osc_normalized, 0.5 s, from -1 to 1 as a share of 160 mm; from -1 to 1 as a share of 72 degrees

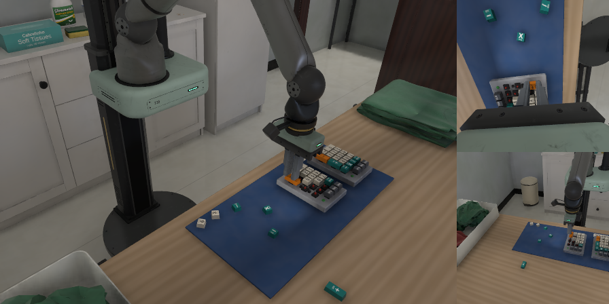R 600 30 59, 0 -1 -100, -100 3 0, 12. Base. Camera 978 -572 596, -57 59 -57, 70 71 2

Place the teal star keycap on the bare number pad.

[0.068, -0.567, -0.081, -0.092, 0.017, -0.203, 0.56, 0.000, 0.000, 0.000]
